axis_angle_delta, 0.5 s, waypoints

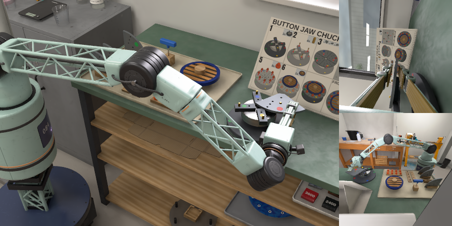R 1108 -111 90, 38 92 0, 0 0 -100, 24. Base. Camera 779 -1314 1025, -7 78 -62, 100 6 -4

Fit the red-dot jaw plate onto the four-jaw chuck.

position: -2.2 -5.4 0.5
base: 0.0 0.0 0.0
